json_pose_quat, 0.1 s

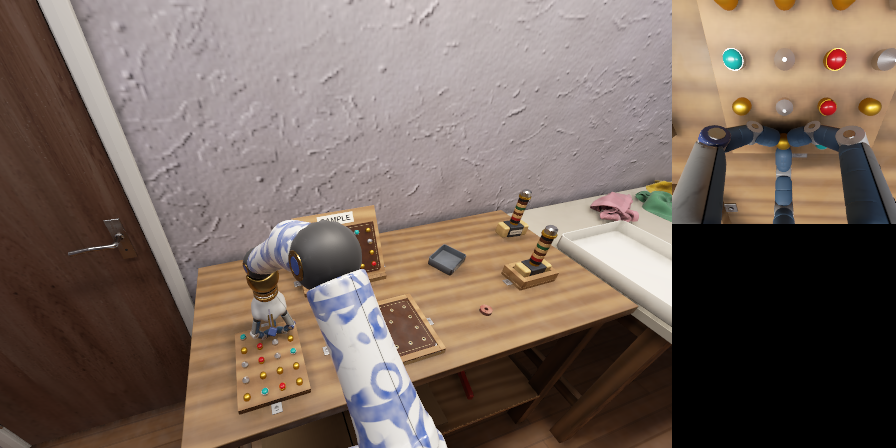R 558 125 18, -1 0 -100, 52 86 -1, 11, tips 0 -14 132, 11 6 132, -12 6 132. Base. Camera 24 123 729, 78 -26 -57, -32 -95 0
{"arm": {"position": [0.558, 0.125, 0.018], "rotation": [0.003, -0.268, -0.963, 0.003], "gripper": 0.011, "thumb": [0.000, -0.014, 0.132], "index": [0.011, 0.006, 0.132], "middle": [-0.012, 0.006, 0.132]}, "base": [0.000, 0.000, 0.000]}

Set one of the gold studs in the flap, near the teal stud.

{"arm": {"position": [0.558, 0.126, 0.032], "gripper": 0.000, "thumb": [0.000, -0.006, 0.127], "index": [0.000, 0.000, 0.123], "middle": [0.000, 0.000, 0.123]}}
